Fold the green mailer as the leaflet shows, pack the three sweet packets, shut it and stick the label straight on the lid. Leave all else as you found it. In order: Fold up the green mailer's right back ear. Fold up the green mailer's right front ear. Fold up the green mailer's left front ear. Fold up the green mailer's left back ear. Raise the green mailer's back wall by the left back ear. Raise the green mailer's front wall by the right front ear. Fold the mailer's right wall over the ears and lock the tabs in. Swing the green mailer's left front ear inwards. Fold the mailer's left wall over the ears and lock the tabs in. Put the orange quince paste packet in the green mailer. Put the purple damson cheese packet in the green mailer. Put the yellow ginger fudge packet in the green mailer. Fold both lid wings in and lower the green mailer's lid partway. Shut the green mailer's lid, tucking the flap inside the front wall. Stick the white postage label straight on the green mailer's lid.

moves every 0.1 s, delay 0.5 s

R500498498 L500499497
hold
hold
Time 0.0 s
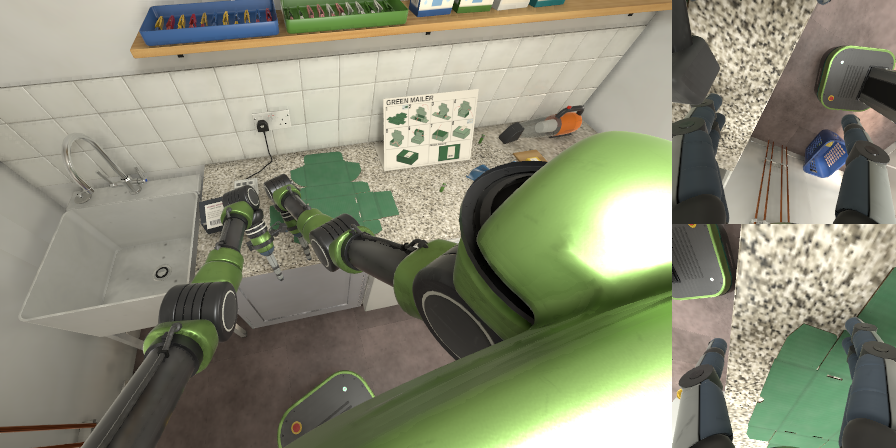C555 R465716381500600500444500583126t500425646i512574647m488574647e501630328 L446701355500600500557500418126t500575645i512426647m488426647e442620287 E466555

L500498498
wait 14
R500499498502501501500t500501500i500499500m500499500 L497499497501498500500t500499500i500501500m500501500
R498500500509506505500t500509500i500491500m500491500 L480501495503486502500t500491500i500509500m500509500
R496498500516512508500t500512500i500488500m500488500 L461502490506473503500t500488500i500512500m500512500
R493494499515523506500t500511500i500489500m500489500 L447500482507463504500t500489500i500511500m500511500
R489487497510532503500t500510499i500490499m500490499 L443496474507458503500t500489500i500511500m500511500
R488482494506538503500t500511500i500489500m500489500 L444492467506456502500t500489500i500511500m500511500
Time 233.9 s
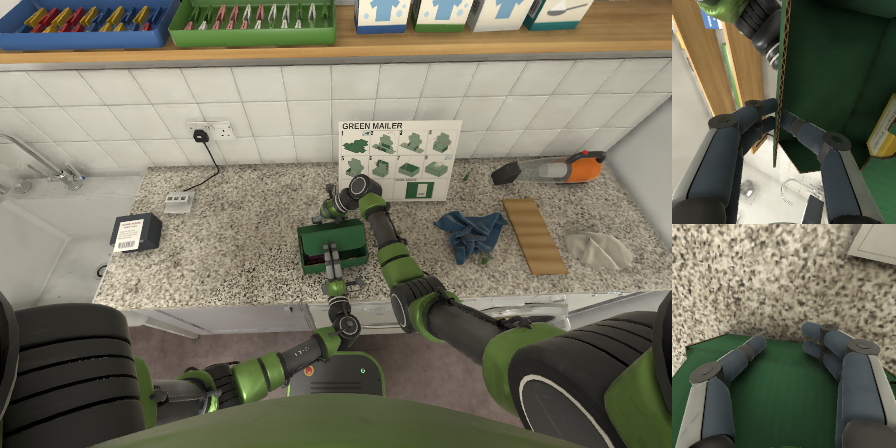C560 R492708375479595521593513536040t500471645i512527646m488528647e543646288 L494687339484455588492589544000t500501642i512486648m488486649e439656244 E500560

hold
hold
Rt500499500 L499501499496500499500t500487492i500514495m500516494
L500501496492500499500t500498499i500503499m500503499
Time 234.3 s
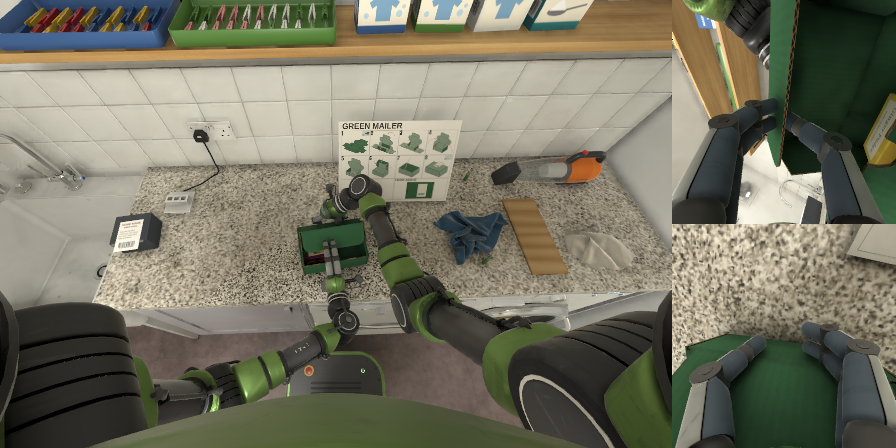C560 R492708376479595521593513535039t500471645i512527646m488528647e543646288 L494688341484456588492590543000t500503643i512486648m488486649e440656244 E500560

L500502496488500498500t500501500i500499500m500499500
L500503498486500498500t500502500i500498500m500498500
L499503499484500497500t500503500i500497500m500497500
L499503499482500497500t500508500i500496499m500497499
L499504499481500496500t500518501i500489498m500490497
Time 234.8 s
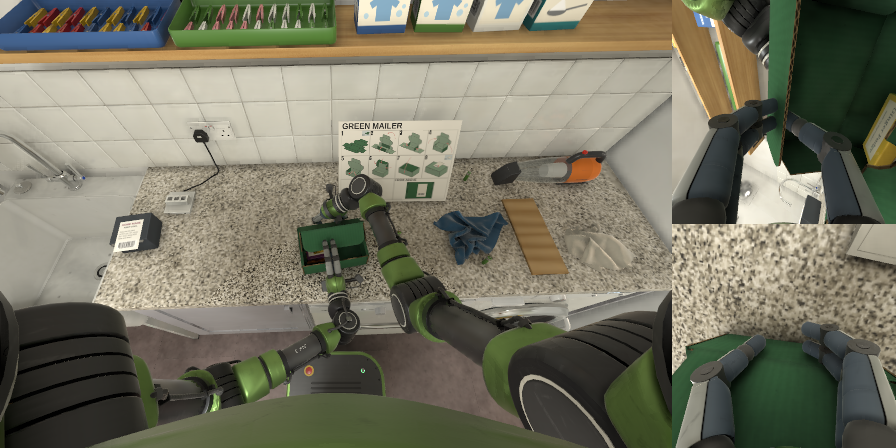C560 R492708376479595521593513535040t500471646i512527646m488528647e543646288 L494688341483457589492590542000t500503643i512486648m488486649e440656244 E500560

L499504498479500496500t500519501i500488497m500489496
L500505497478500496500t500514501i500489497
Rm500501500 L500505496476500495500t500507501i500493498m500495498
L501505495476499495500t500503501m500499499
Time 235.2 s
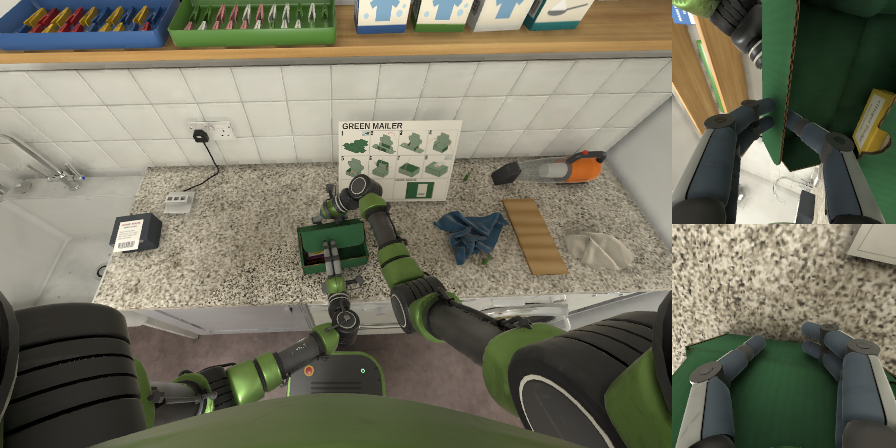C560 R492708375479595521593513536040t500471646i512527646m488528647e543646287 L494689340483470594494595530007t500505644i512482649m488481649e437656242 E500560

L501504495475500495500i500500499m500503500
L501504494475500495500t500501500i500503500m500506500
L501503494475500495500i500504501m500508500
L501502494475500495500i500505501m500510500
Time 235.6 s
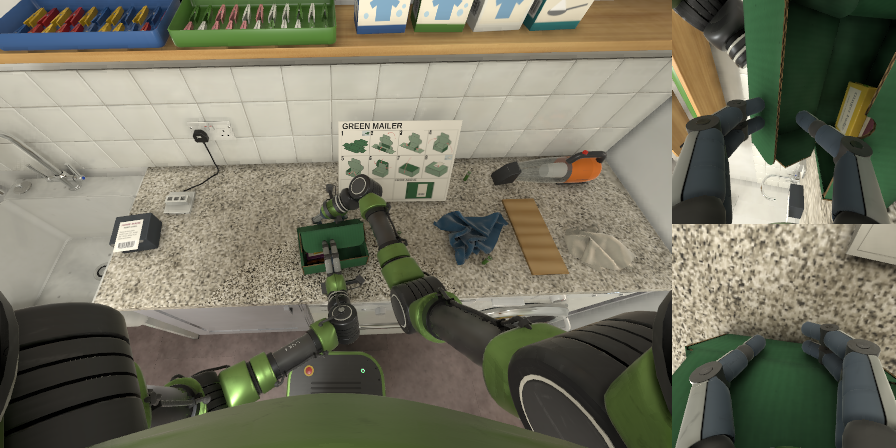C560 R492708375479595521593513536040t500470646i512527646m488528647e543646287 L494691340482492598498600508037t500524645i512469646m488470646e434655240 E500560

Rt500500499 L501501494475500495500i500505501m500510500
L501501494475500495500i500505501m500509500
L502502493476500496500i500505501
Rt500500501 L502505492479500496500i500505501m500501501
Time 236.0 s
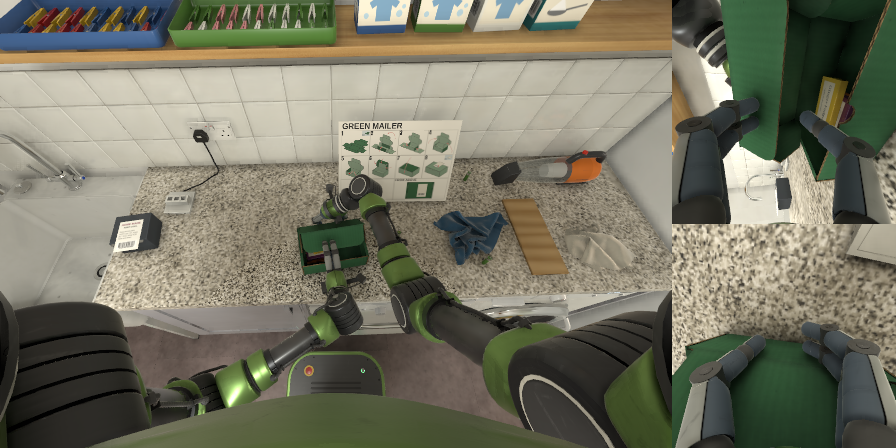C560 R492708375479595521593513535040t500471646i512527646m488528647e543646287 L494693339482519597503598482044t500527646i512466645m488465646e433655239 E500560

L502507491482500497500m500498501
L502506493488500498500
hold
Rt500499500m500499500 L501502498497500499500i500500501
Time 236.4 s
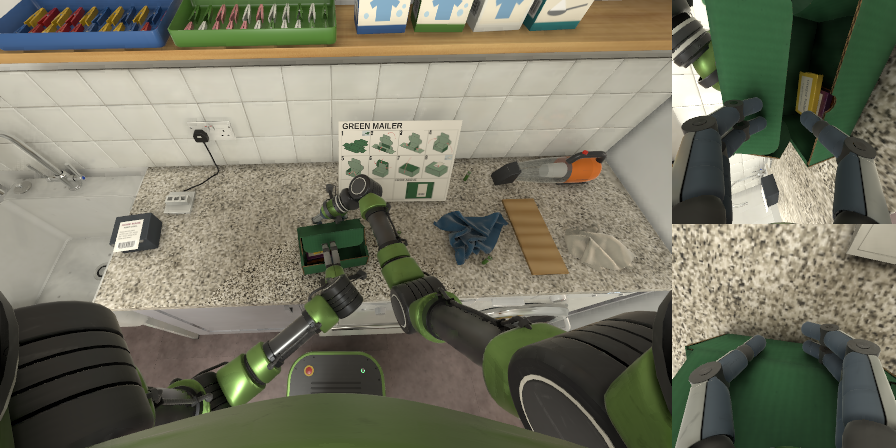C560 R492708375479595521593513536040t500471645i512527646m488528647e543646287 L494694337483541589508591459039t500527645i512469646m488473646e436656240 E500560

Li500499501
Li500498501
hold
L500499501i500497500
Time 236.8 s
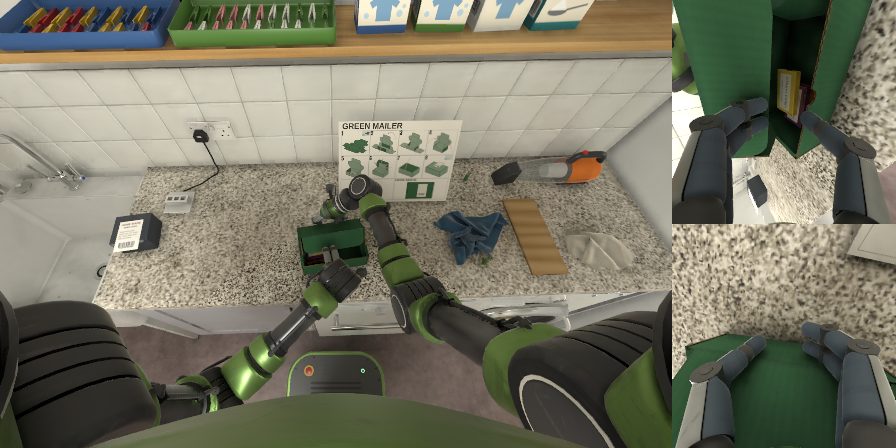C560 R492708375479595521593513536040t500471646i512527646m488528647e543646287 L495696334485562577511579439035t500527645i512474646m488475647e439656242 E500560

L499499503
L499498504i500496500
L499498505i500495501
L499498505i500495501m500499500
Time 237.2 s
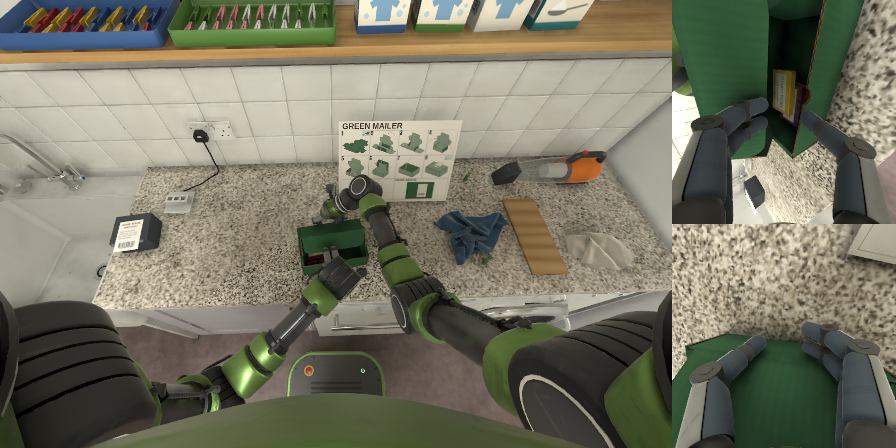C560 R492708375479595521593513536040t500471645i512527646m488528647e544646287 L495696333486564576512577437035t500527645i512474647m488475647e440656242 E500560

Li500494501
L500502492501500500500
L502507472504500501500i500494501
L503507455505500501500i500495501
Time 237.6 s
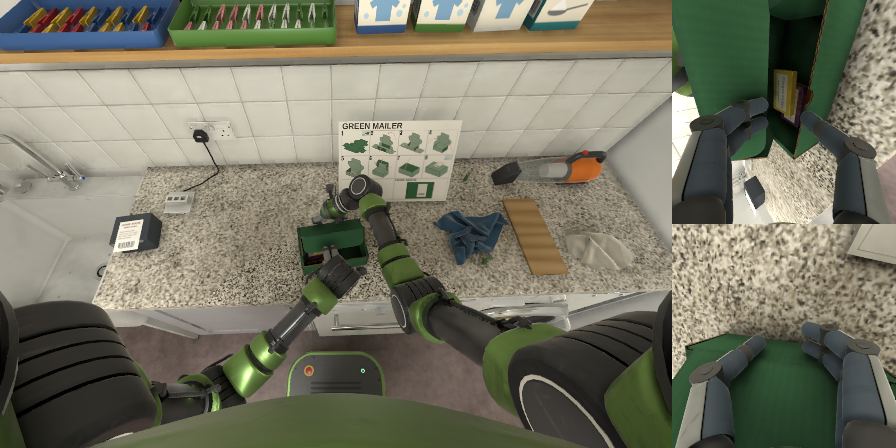C560 R492708375479595521593513536040t500471645i512527646m488528647e543646287 L495696334486564575512577437035t500527645i512474646m488475647e440656242 E500560

L505502446504500501500
Rt500501500m500501499 L505487451
Rm500501500 L505469465499500500500i500504500
L502456484i500506499
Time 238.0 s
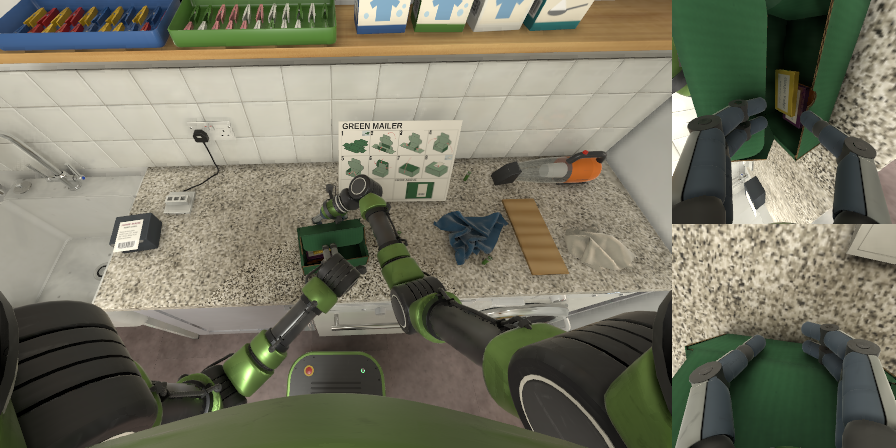C560 R492708375479595521593513536040t500471645i512527646m488528647e543646287 L495696334486564576512577438037t500527645i512471647m488474647e440656243 E500560

L499450503497500499500
L495451520497500499500
Rm500499500 L491455533
L488461540498500500500
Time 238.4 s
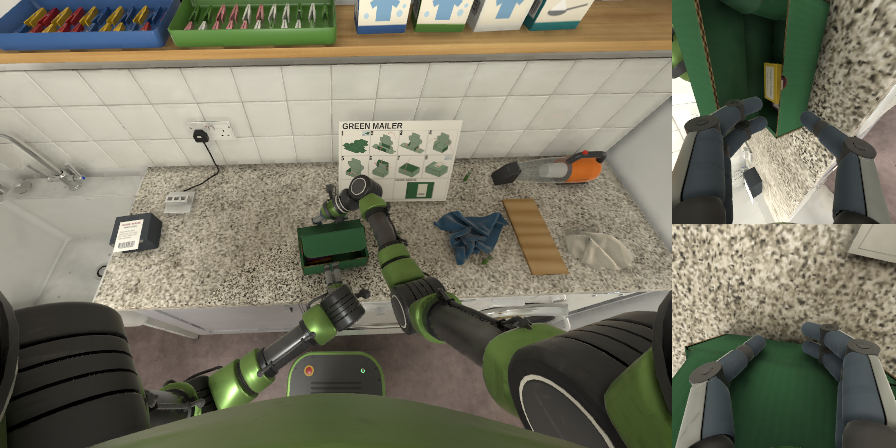C560 R492708375479595521593513536040t500471645i512527646m488528646e544647287 L497695318485560578511580441039t500527645i512468647m488474647e432655238 E500560

L486465545
L488474539
Rt500499500 L492484525
hold
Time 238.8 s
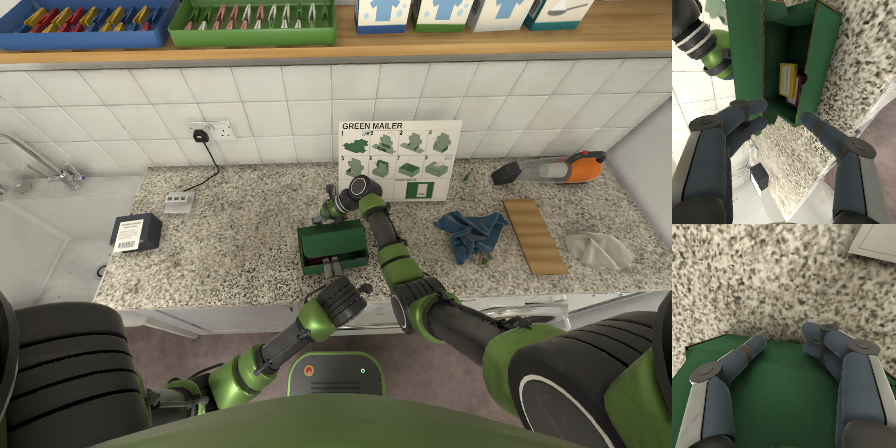C560 R492708375479595521593513536040t500471645i512527646m488529647e544647287 L496680319486563577512578438036t500527645i512473646m488474647e433655239 E500560

hold
hold
hold
hold
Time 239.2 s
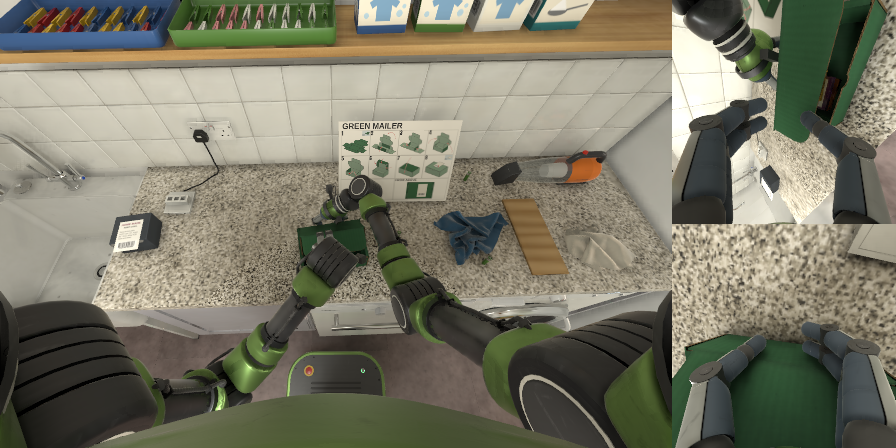C560 R492708375479595521593513536039t500471645i512527646m488528647e543647287 L492670333486564575512577437036t500527645i512474646m488474647e442656245 E500560

Rt500500501
L500499503502500500500
L499499509505500501500
L498503511507500502500
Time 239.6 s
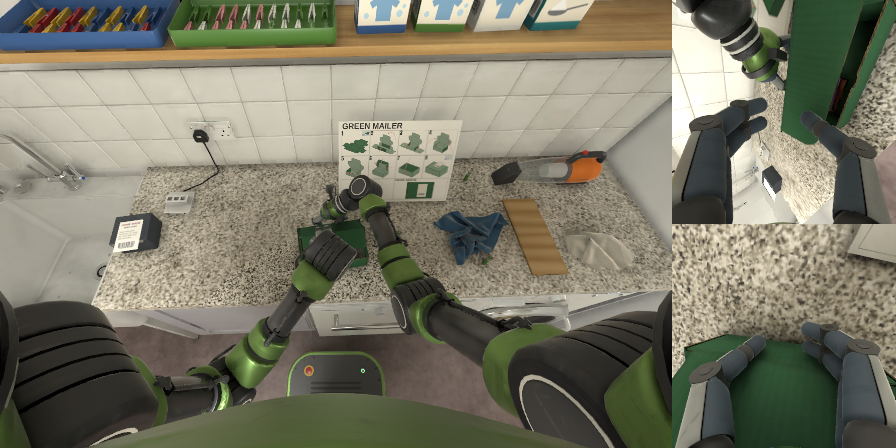C560 R492708375479595521593513536040t500471645i512527646m488528647e544647286 L491669335486564576512577437036t500527645i512474646m488474647e444656246 E500560

Rt500501500 L498509509
L499514504502500501500
L500515501499500500500
L500516499498500499500
Rt500500499 L500515500497500499500
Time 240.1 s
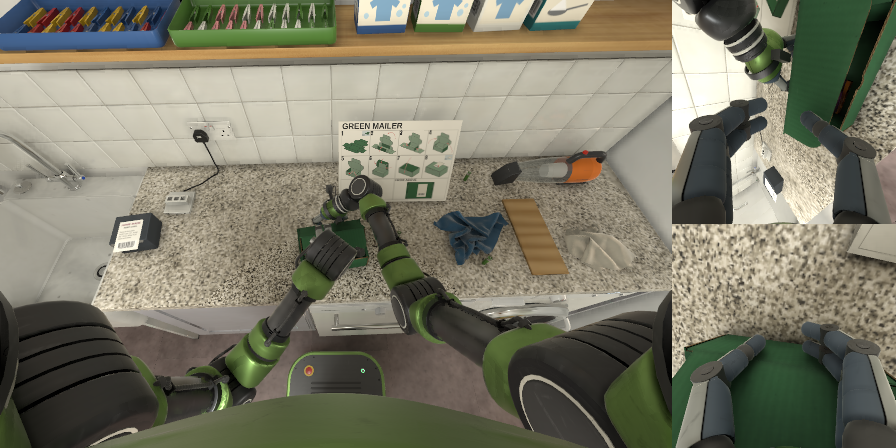C560 R492708375479595521593513536040t500470646i512527646m488528647e543647286 L491668337486562577512579439036t500527645i512474646m488474647e444656246 E500560

L500515501496500499500
Rt500500499 L500514502496500499500
L499513504496500499500
L499513505497500499500
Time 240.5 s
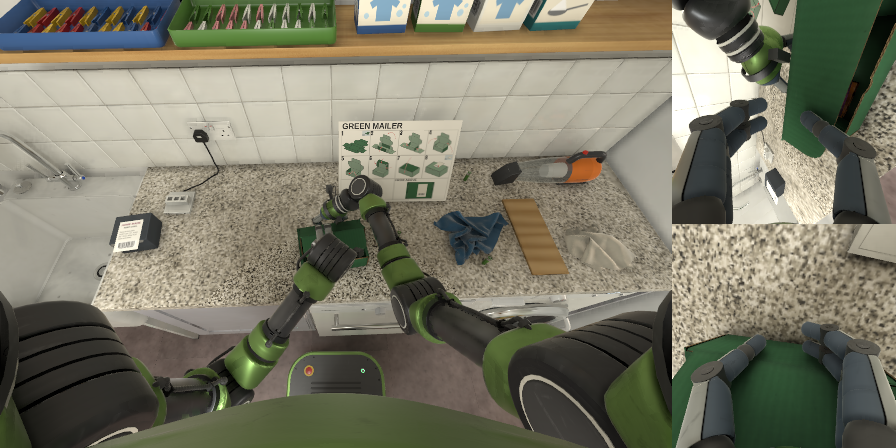C560 R492708375479595521593513536040t500471646i512527646m488528647e544647287 L491673339485560579511580441035t500527645i512474646m488474647e443656245 E500560

L499514506497500499500t500502501
L499515505497500500500
L499518504497500500500
L499521503
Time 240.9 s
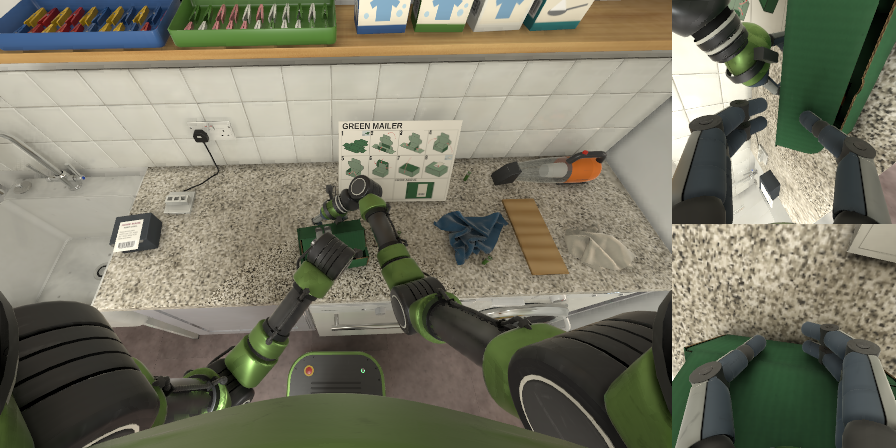C560 R492708375479595521593513536039t500471645i512527646m488528647e544647287 L491678339486563576512578438035t500526645i512474646m488474647e443656246 E500560

L499522503
L499521503
Rt500500501 L499516502
hold
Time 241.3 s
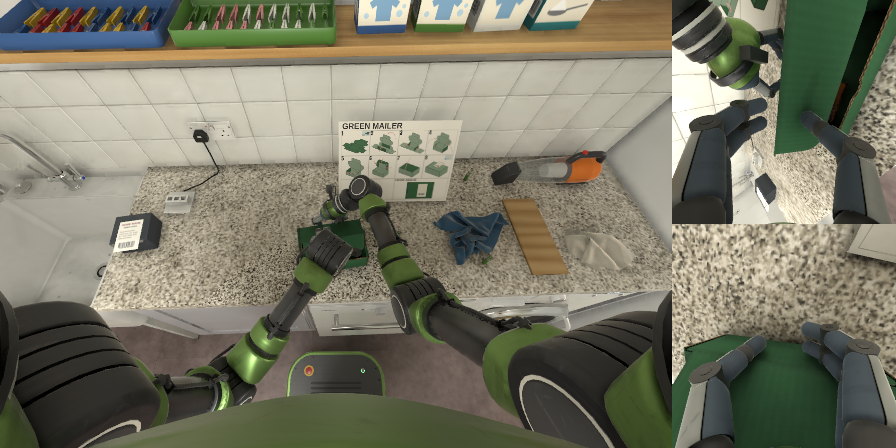C560 R492708375479595521593513536039t500471645i512527646m488528647e543647287 L491682341486566574512575435036t500527646i512474646m488474647e444656247 E500560

hold
hold
L500501500
hold
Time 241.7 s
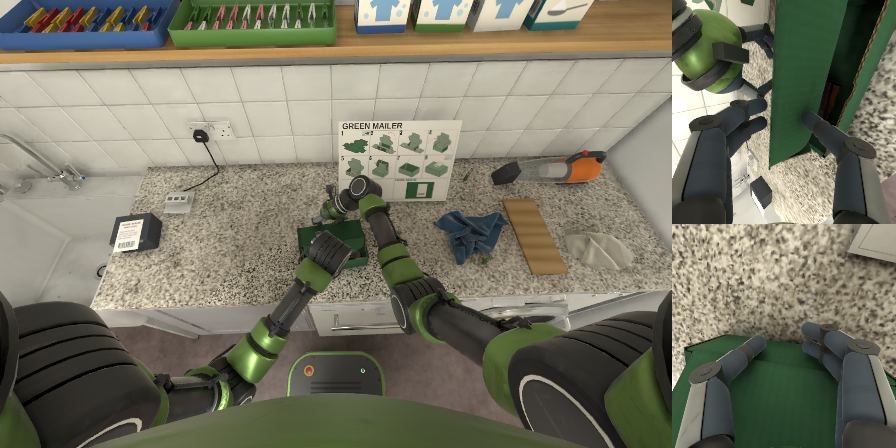C560 R492708375479595521593513536039t500471645i512527646m488528647e543647287 L490689342486567573512574434036t500528646i512474646m488474647e444656247 E500560

L500501500
L500504499
L500508498t500499500
L501511496m500501500
Rt500500499 L501512494
L501512492
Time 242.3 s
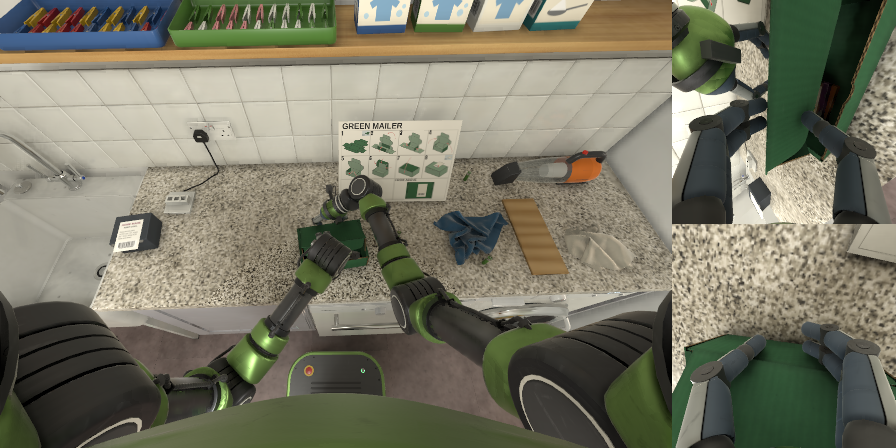C560 R492708375479595521593513536040t500471646i512527646m488528647e543647287 L490691342486567573512574434037t500528646i512474646m488474647e444656246 E500560

L501510491t500499499
L501507493
Lt500498499i500502500
Lt500496499m500504499
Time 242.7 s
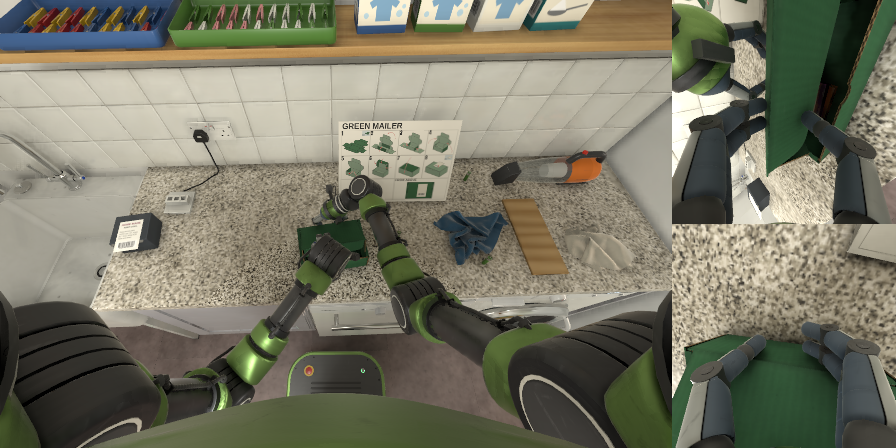C560 R492708375479595521593513536040t500471646i512527646m488528647e543647287 L490693341486567573512574434037t500528646i512474646m488474647e443656246 E500560

Lt500493499i500505499m500506499
hold
Li500506499
Rt500500501 Lm500507498
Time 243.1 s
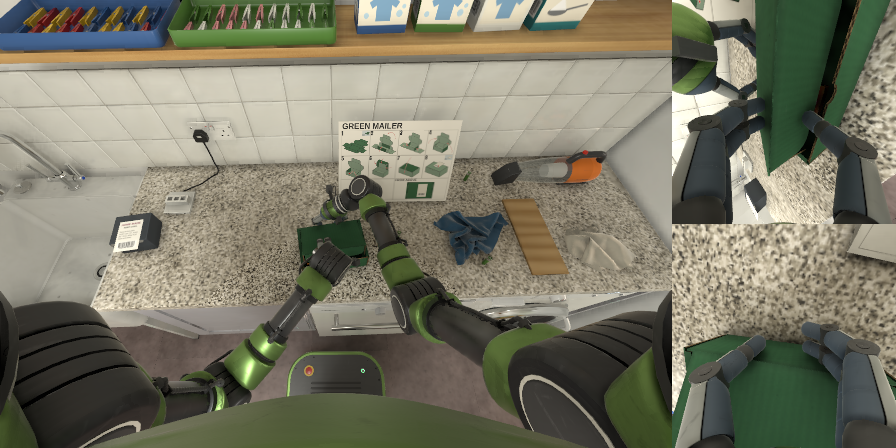C560 R492708375479595521593513536040t500471645i512527646m488528647e543647287 L491696339486567573512574434040t500529646i512472647m488472647e442656244 E500560

Lt500496499
L500499499
L500498499496500499500
L500497498493500498500m500505499
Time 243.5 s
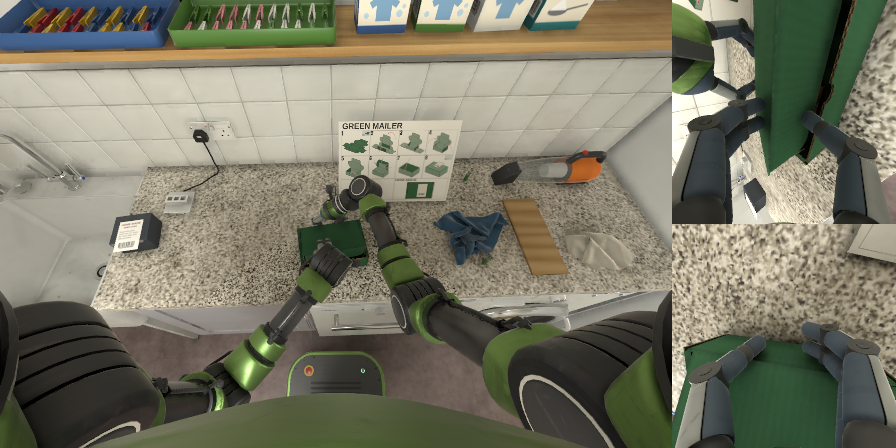C560 R492708375479595521593513536040t500471645i512527646m488528647e543647287 L491697339486567573512574434038t500527645i512472647m488472647e442656244 E500560

L501497493490500498500i500504499
L502499488489500498500t500498500i500503499m500503500
L503503488491500498500
L502508490494500499500t500499500i500502499
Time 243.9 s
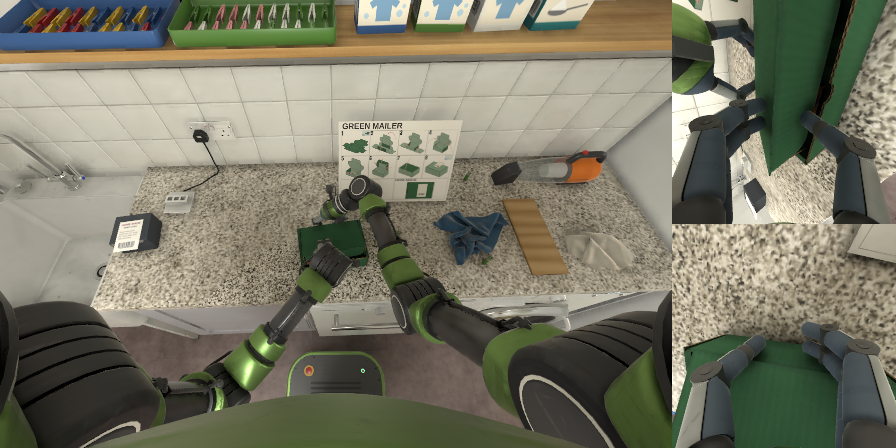C560 R492708375479595521593513536040t500471646i512527646m488528647e543647286 L491697339486567573512574434036t500527645i512473647m488473647e442656244 E500560

L501511493496500499500i500501500m500502500
L501512494496500500500t500502501m500501500
L501512495
L501509496497500500500i500501500
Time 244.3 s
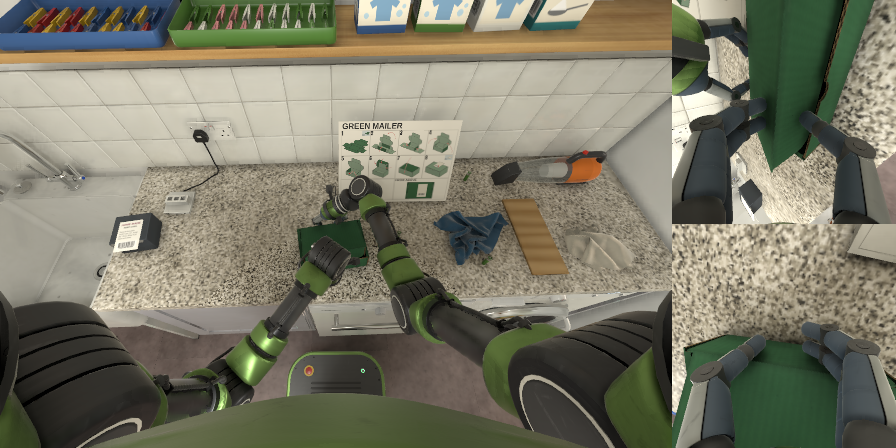C560 R492708375479595521593513536040t500471646i512527646m488528647e543647286 L491696337488574566514567427035t500526645i512473647m488473646e443656245 E500560

Lt500501500
L500502498m500502499
Li500502500
L500499499
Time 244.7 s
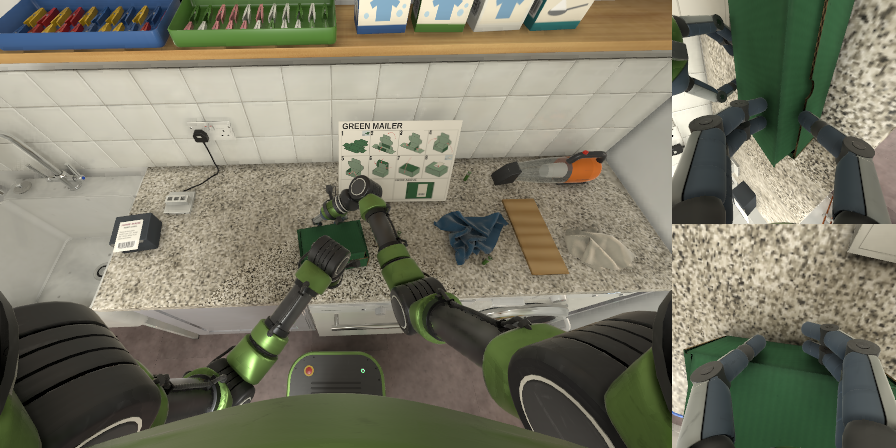C560 R492708375479595521593513536040t500471646i512527646m488528647e544647286 L492699334489578561514562423034t500525645i512473647m488473647e444656246 E500560

L500501499m500503499
L500503499i500503500
hold
hold
